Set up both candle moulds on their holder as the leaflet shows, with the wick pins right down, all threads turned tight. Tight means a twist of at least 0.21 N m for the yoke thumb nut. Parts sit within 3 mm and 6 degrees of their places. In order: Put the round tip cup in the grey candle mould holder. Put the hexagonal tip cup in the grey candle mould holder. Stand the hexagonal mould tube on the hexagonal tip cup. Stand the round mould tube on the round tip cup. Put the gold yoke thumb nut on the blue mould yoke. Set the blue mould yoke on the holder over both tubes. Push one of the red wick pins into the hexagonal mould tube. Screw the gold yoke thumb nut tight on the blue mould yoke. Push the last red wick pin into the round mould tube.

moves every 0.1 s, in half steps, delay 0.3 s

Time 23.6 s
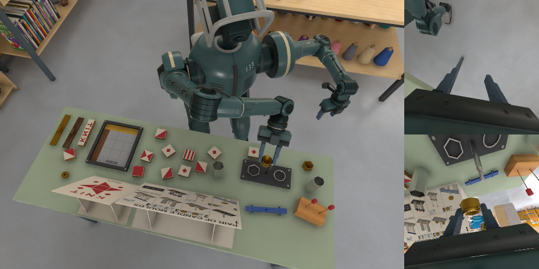C563 R561727335483574435597501475041e504657353 L648766409499600500597501525062e639723483

B506518508
B504514506
B503510505
B502507503
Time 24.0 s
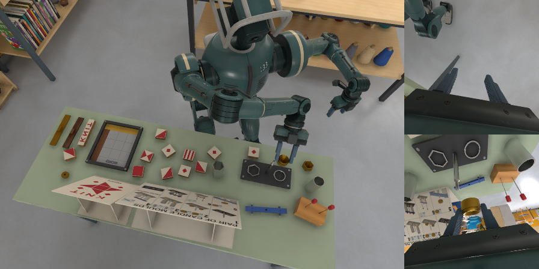C563 R576727335485574434598501479041e518657351 L660766413499600500596501529062e649723486

hold
hold
hold
hold
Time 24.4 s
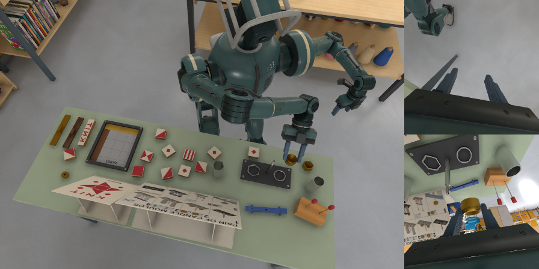C563 R583727336486574434598501480041e525657351 L665766415499600500595501530062e653723488

hold
R502534501
R502570501
R502588501
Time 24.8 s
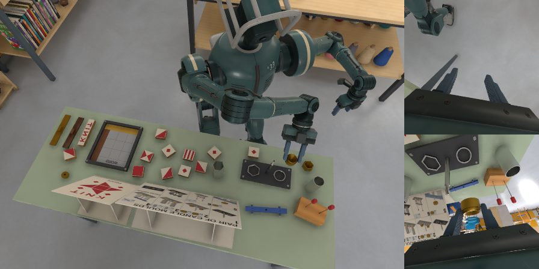C563 R583727336486574434598500480041e525657351 L665766415500600500595501530062e653723488

R503584502
R503584502498500499500e524552493
R503584502e515576481
R503584502e508590477
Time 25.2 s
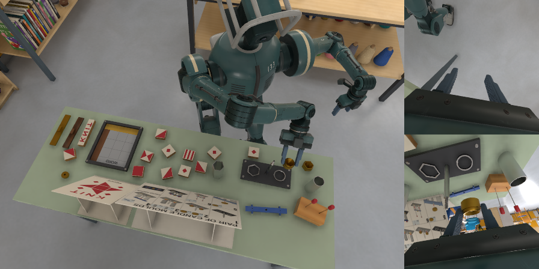C563 R583739336486573434598501480041e529663350 L665766415500600500595501530062e653723488

R502582501e501594478
R502560501e500568488
R499536502e500540496
R501516503e497520496
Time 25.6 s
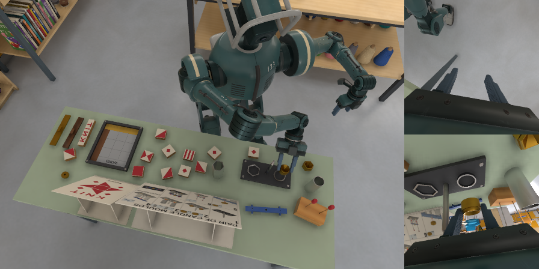C563 R584757336486573433598500480041e533679347 L665766415500600500595501530062e653723488

hold
hold
R500498500
hold
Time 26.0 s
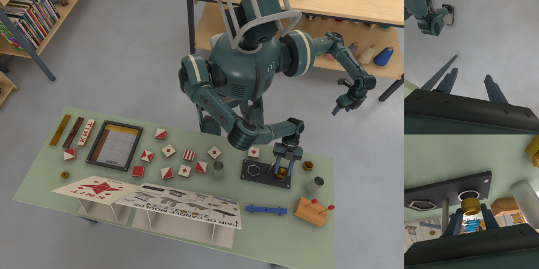C563 R584767336486573433598500480041e533689345 L665765415500600500595501530062e653723488

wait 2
R498498499
hold
R500498500
hold
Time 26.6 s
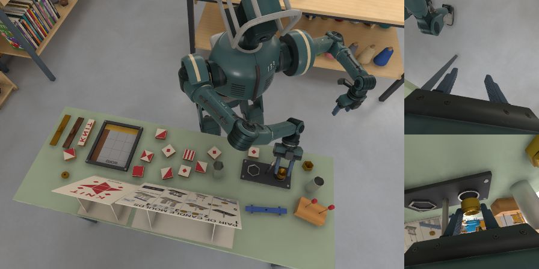C563 R584767336486573433598500480041e533690345 L665766415500600500595501530062e653723488

hold
R499512502
R499524502
R499526502
R502518501e497524496
R502510501501500498500
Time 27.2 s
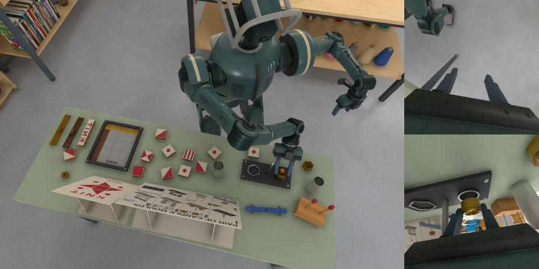C563 R584768336486573433598500480041e533690345 L665766415500600500595501530062e653723488

hold
hold
hold
R501500503500500500512
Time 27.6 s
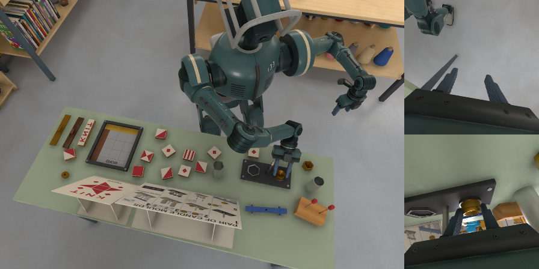C563 R583772336486573433598500480041e533694345 L665766415499600500595501530062e653723488

hold
hold
hold
R502490508 L493502476492498498500
R507468524 L481506430477494496500
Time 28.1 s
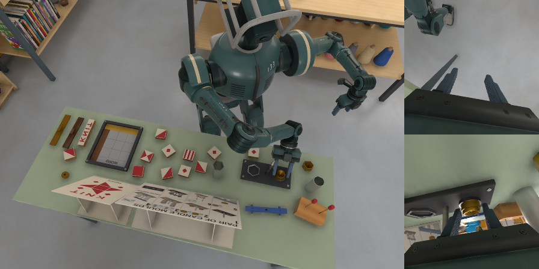C563 R584772337486573433598500480053e533694345 L665766415500600500595501530062e653723488

R509448542503498499500 L472506398466492495500
R502436554504496500500 L466504388462492495500
R486432558511492501512 L460502391466492495500
R463432555518488501500 L451502395472492496500
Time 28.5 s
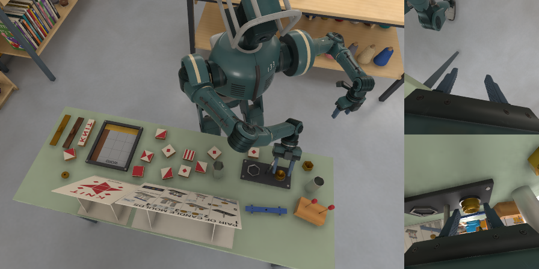C563 R584769339486573433598500480053e533693345 L663766408501600492595502532062e654724486

R450446541520488502500 L451500411483494497500
R452466524517490503500 L458498440
R457482511515492502500 L467500461502498501500
R459486507513494501500 L471500470503498502500e521488445
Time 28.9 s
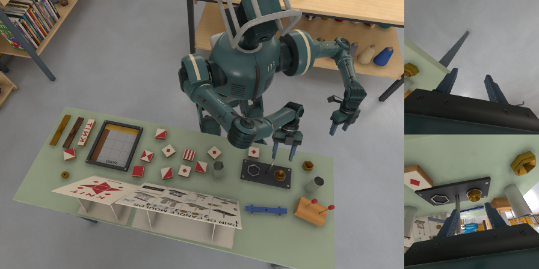C563 R582755351490578438599501486064e530684344 L655767386506595470593506537062e661723476

R459486507512494502500 L474500469504496500500e503536449
R450482509515490502500 L461500463508496502500e481590430
R429478509522486501500 L444500448510496503500e467608399
R410476505529484502500 L426498436512496502500
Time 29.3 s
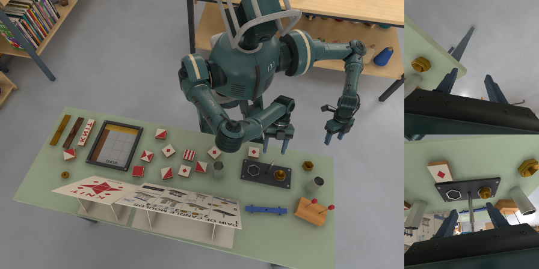C563 R572750355494585447600503493065e520680339 L648767376507595470592506539062e669716463

R399480497530482503500 L418496429513496501500e465558362
R398486487530482503500 L417496427513496501500e472518361
R398496473529482502500 L417496427513496501500e473492366
R400504463528482504500 L429494438512496502500e476482391
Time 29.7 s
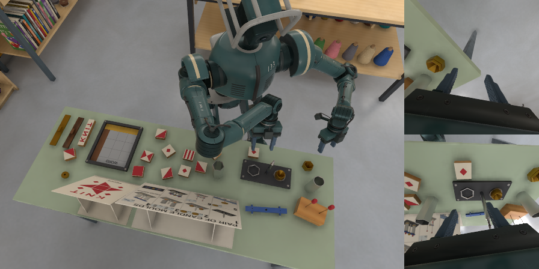C563 R558745356497592460600504503065e501678334 L636768365506597477591504542062e663736443

R402508455526484503500 L461496467e486486442
R405510452526484503500
R405510452526484503500
R419508460521486503500
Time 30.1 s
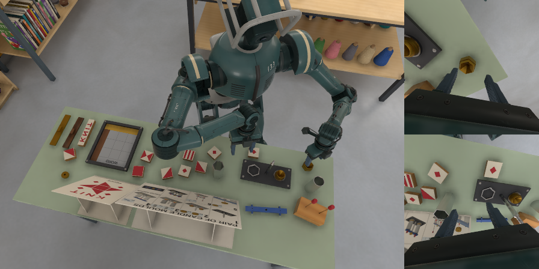C563 R536744351500598480598503517065e467681335 L619767351507599487589500545062e657736416

R455504478511492501500 L500500500
R488502493
hold
hold
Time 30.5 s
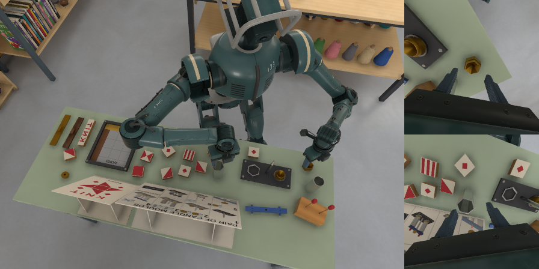C563 R517746342501600499596500528065e442687347 L618767350506599488589500545062e657736414

R500500500500500500500
L500502500
R498518499500502500500 L500520500e507492504
R497540501500504500500 L499544502501498498500e510492510
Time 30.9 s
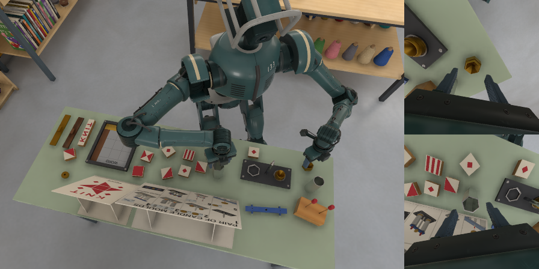C563 R515746341500600500596500530065e440688348 L618767350506599487589500545062e657736414

R497550501500504500500 L499552502
R498546499 L499546502
R500542500 L502530501
R502540501
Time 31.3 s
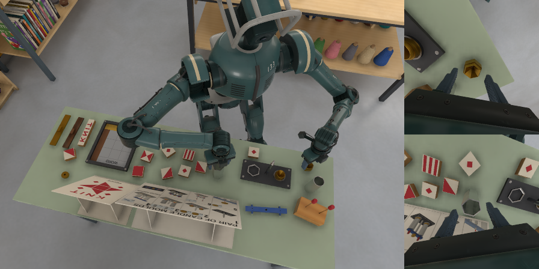C563 R515751341500600500596500528065e440689348 L618773350507599488589499546062e658735415

R500526500
hold
hold
R500500500500500500460 L500500500500500500460
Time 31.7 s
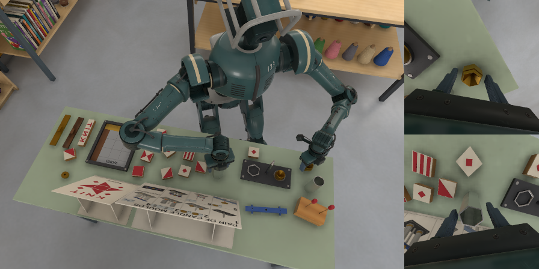C563 R515760341500600500596500528065e441693347 L618778350507599488589499546062e658736417

R500500500500500500460 L500500500500500500460
R500500500500500500460 L500500500500500500460
R500500500500500500460 L500500500500500500460
R500500500500500500460 L500500500500500500490
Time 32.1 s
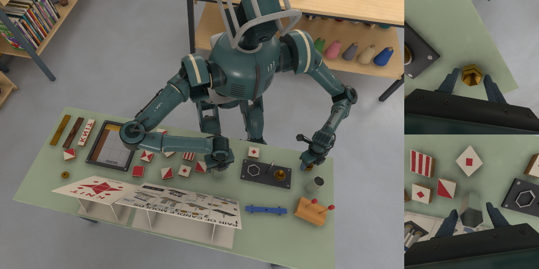C563 R515761341500600500596500528061e441694347 L618778350507599488589500546053e658736417

R500500500500500500490 L500500500500500500490
R500498500500500500490 L500498500500500500490
R500484500500500500490 L500484500
R500466500 L500466500
R500454500 L500452500
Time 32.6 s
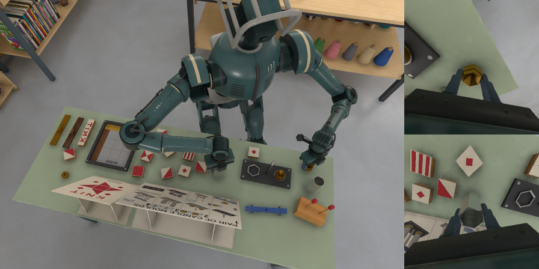C563 R515761341500600500596500528043e441694347 L618778350507599488589500546042e658736417

R500452500 L499450502e510476485
R500468500e500482500 L498466499e510478490
L500484500
hold
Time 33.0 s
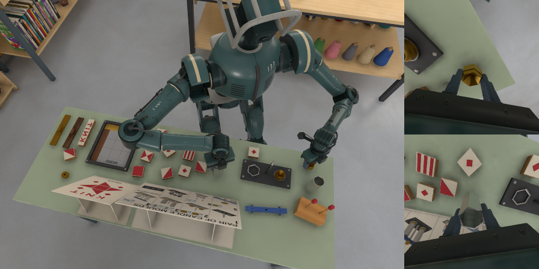C563 R515755341500600500596500528043e440692347 L618772350507599488589499546041e658735415

hold
hold
hold
hold
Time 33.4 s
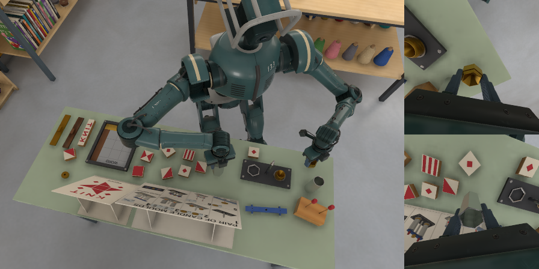C563 R515751341500600500596500528043e440689348 L618767350507599488589500546041e659732414

R502500501
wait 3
R465484490500488500500 L463492518500496500500e502486485
R432472478500476500500 L422486537500494500500e500474468
R414472473500470500500 L402482544498492499500e494468453
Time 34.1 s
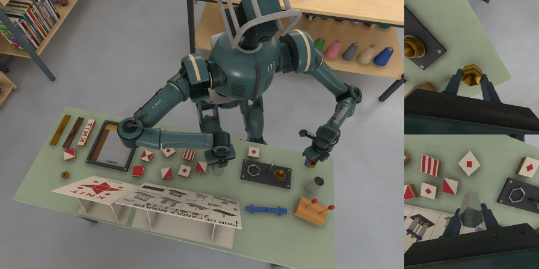C563 R515751341500600500596500528043e440690347 L618768350507599488589500546041e659732414

R415482471499468502500 L403484542499492502500e484468443
R416496470499468502500 L403486538501490503500e474466431
R420506472500472500500 L401486534502490501500e462460420
R447508484500482500500 L397486525500488500500e448458412
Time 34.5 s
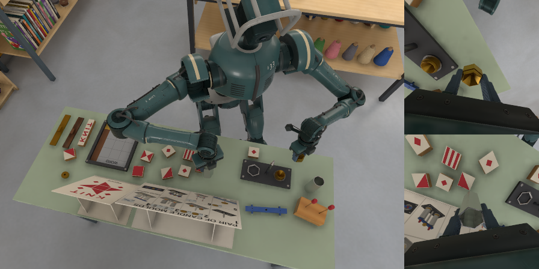C563 R501746337501600500590499544043e431689357 L602765357508599488586499550041e659728408

L397490516499488502500e435454411
R500500500 L398494503501486503500e419454414
L401498484502482501500e413456422
L411504458500482500500e416466437
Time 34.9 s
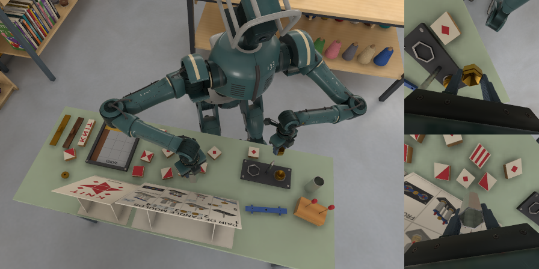C563 R488747333501600500581499558043e422692368 L581763364508599488582500557041e650720391

L426512436499482502500e424484456
L448516416499482502500
L471520413499484502500
L487524440
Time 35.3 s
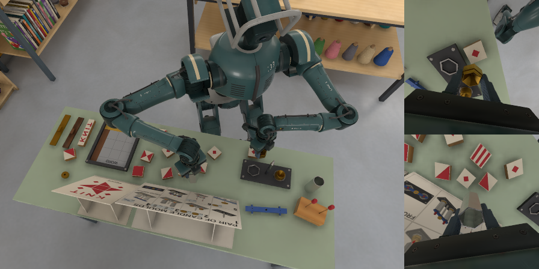C563 R488747333500600500581500558043e422692368 L561763358510599490574499567041e633711375

L496524477
L501516498
hold
hold
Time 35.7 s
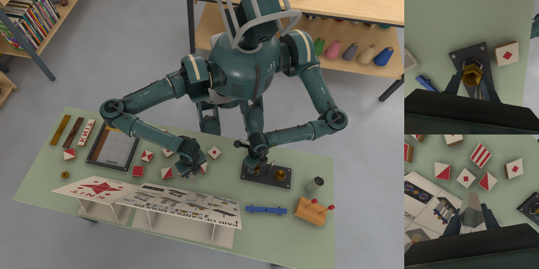C563 R488747332500600500581500558043e422692368 L556768344510599491568500573041e622712371

hold
L502510501
L501520503
L501522503
L500516500
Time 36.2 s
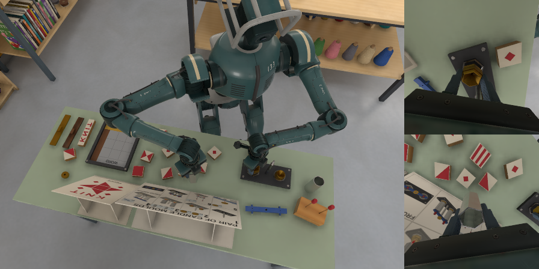C563 R488747333500600500581500558043e422692368 L556770344510599490568500573041e622713371

L500510500
hold
hold
L500502500500500500520
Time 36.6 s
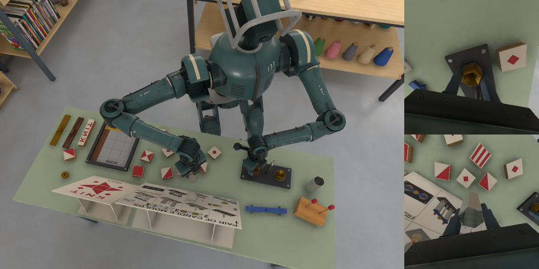C563 R488747333500600500581500558043e422692368 L556774345510599490568500573041e622715372

hold
hold
hold
hold
hold
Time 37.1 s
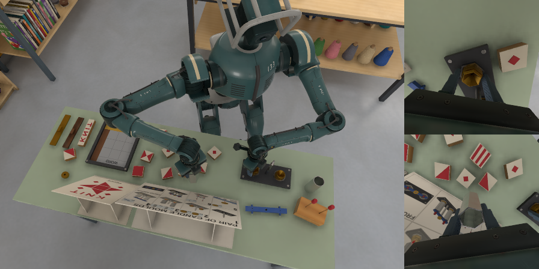C563 R488747333500600500581500558043e422692368 L556775345510599490568500573054e622716372

L500484500
L500458500
L504430500500500500503e507462492
L511410497e511452492
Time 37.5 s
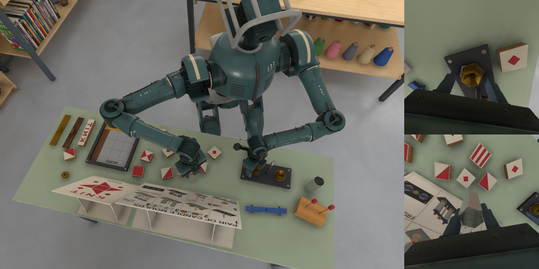C563 R488747333500600500581500558043e422692368 L556775345510599490568500573061e622716372

L516400495502500501500e516446495
L519394495e518426496
R523492504500498500500 L523396492502500501500e521414500
R563482510500494500500 L525398491e519406506
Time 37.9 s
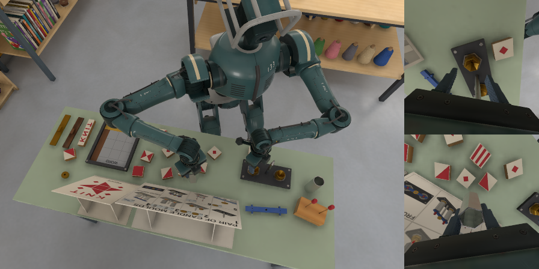C563 R488747333500600500581500558043e422692368 L557759344510599490568500573064e624709371

R596476517499492502500 L544420486503500502500e534430517
R606476520499490502500 L575456475504500505500e557472529
R607482518500490500500 L595490468504500505500e568498538
R607488518501492498500e590478429 L601512467504500505500
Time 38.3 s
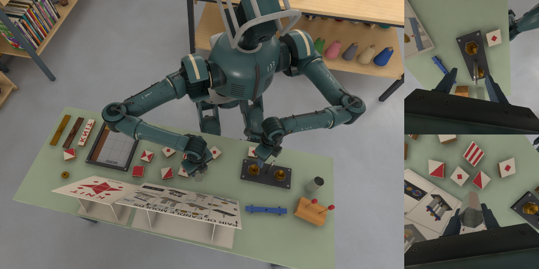C563 R496745334500600500580500560043e425690363 L562737342509599491568500573064e628692371

R606492520501492498500 L596522466504500505500
R606496520501490498500 L597528465504500505500
R607504521500490500500 L598534467505500503500
R607508518498492499500 L599532466504500505500
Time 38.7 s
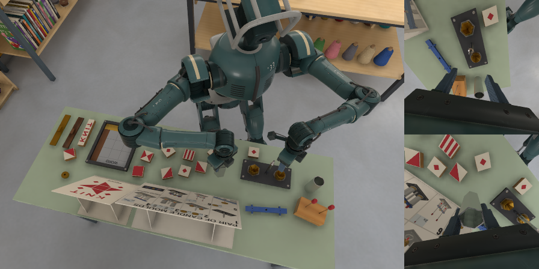C563 R519741338499600500576501565043e442686346 L582735336505600494568501573064e641689378

R607514518499492497500 L598532467504500505500
R607518518501490498500e609502476 L598532467504500505500
R583522516500492500500 L574524474
R539524508 L536512488502498501500
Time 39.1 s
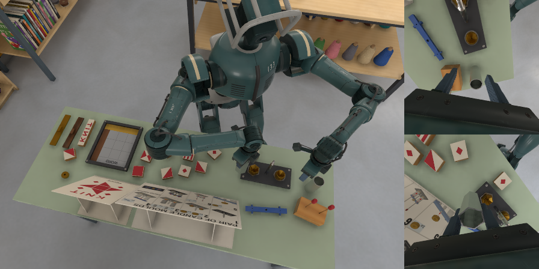C563 R542742342499600499571501570043e465684335 L603742328501600498568500573064e650693385

R506522501 L506500497
hold
hold
hold
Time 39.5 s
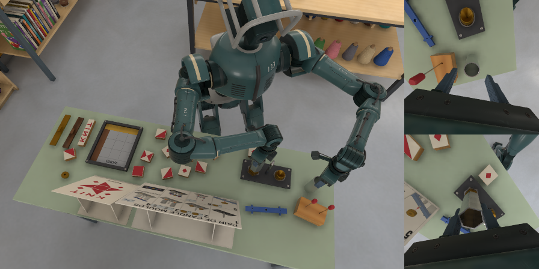C563 R556747344499600499568501573043e483685331 L616746324499600500568500574064e654696389

hold
hold
hold
L498500499
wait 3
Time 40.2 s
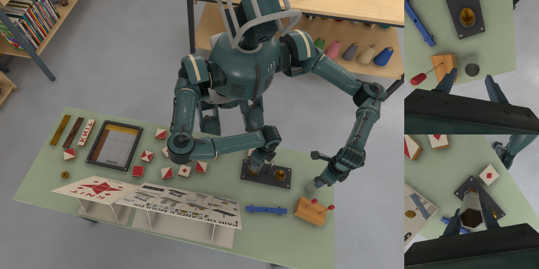C563 R556748344499600499568501573043e482686331 L616746324500600500568500574064e654696389

R502510501 L501524503500502500500
R502522501 L503548504
R500524500 L503556502
R500518500 L502548501
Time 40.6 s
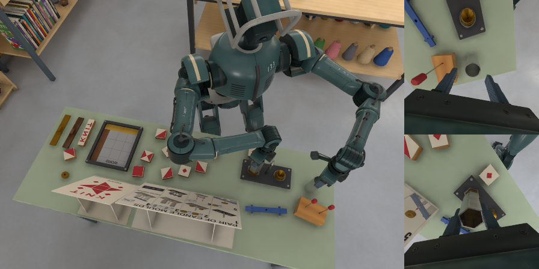C563 R556748344500600499568501573043e482686331 L615746324500600500568500574064e654696389

R500510500 L500544500
R500504500 L500540500
L500526500
hold
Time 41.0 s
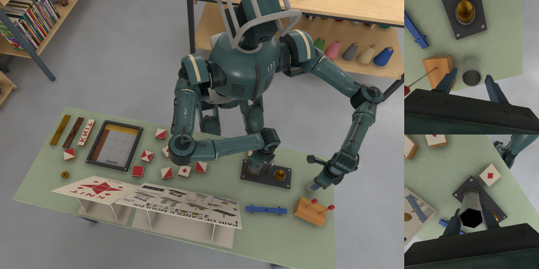C563 R556753344499600499568501573043e483688331 L616757325500600500568500573064e654701389

hold
L500498500500500500460
L501500498500500500460
L500500500500500500460
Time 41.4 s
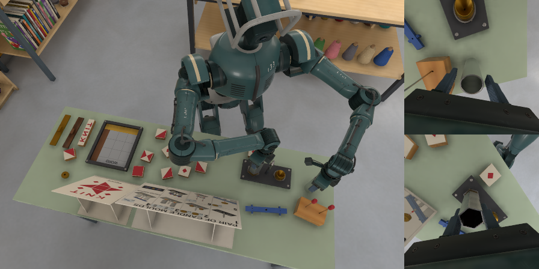C563 R556753344499600499568501573043e483688331 L616762325500600500568500573064e654704389

L500500500500500500460
L500500500500500500460
L500500500500500500490
L500496500500500500490
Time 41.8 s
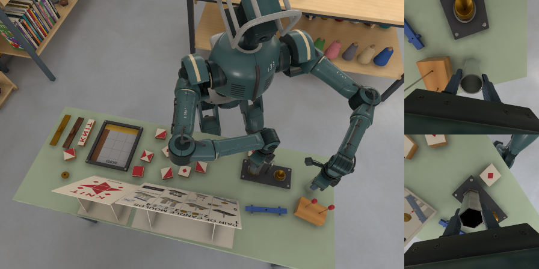C563 R556753344499600499568501573043e483688331 L616762325500600500568500573043e654704389

L500480500500500500490
L500462500e503476499
L500452500
L500454500
L500472500
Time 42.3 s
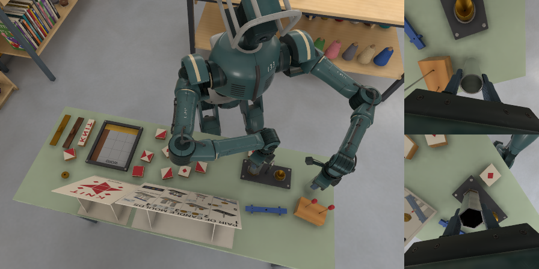C563 R556753344499600499568501573043e483688331 L616759325500600500568500573043e654703389

L500490500
hold
hold
R500502500500500500522
